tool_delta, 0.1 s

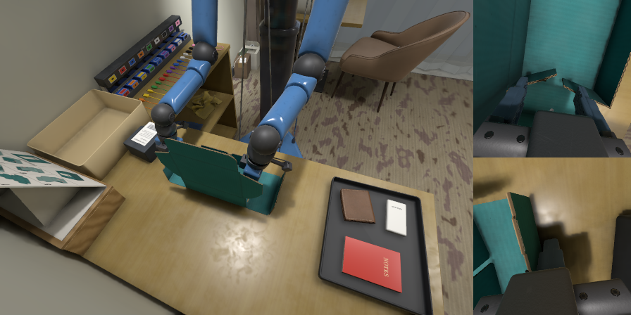R -311 708 501, -11 98 -18, -93 -4 37, 0. L -7 642 365, -21 98 4, 36 3 93, 71. Base. Camera 1543, -6 81 58, 100 8 0

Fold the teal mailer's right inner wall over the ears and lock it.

R500492504500500500500 L498502511498500500501 B500500500
